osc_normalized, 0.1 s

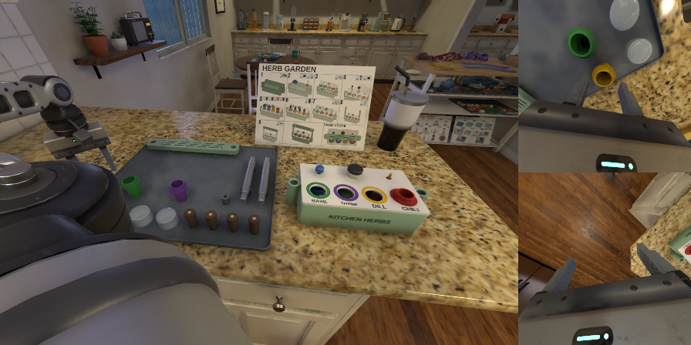R 380 -320 340, 0 0 -100, 0 100 0, 110. L 81 667 91, 0 0 -100, -100 9 0, 52. Base. Head 46 40. Camera 99 61 439, 53 55 -64, 72 -69 0

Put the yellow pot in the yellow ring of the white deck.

[0.000, 0.000, 0.000, 0.000, 0.000, 0.000, -1.00, 0.007, 0.001, -0.038, 0.000, 0.000, 0.000, 0.06, 0.000, 0.000, 0.000, 0.000, 0.000]
